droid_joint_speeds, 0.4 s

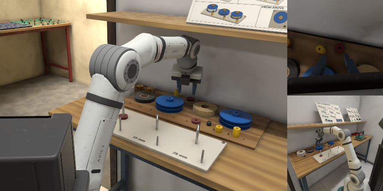R joints 40 21 77 10 56 -21, 578 -395 56, 44 -18 -88, -39 -92 -1, 47. Torso joints 121. Base. Camera -397 -123 438, 92 -9 -38, -9 -100 3

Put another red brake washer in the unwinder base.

[0.03, 0.26, -0.32, 0.07, 0.13, -0.20, 0.57, 0.000, 0.000, 0.000, 0.000]
